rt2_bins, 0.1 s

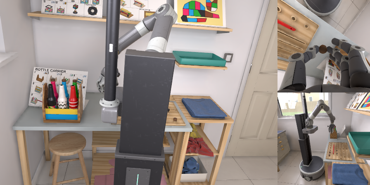R 424 232 235, -8 10 -99, -59 80 13, 21, tips 0 -26 177, 30 33 178, 0 19 179, -30 33 178. Base. Camera -971 51 814, 92 -2 -38, 1 -100 9

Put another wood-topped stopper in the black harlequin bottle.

0 126 145 134 128 128 128 244 128 128 128 128 128 128 128 128 128 128 128 128 128 128 128
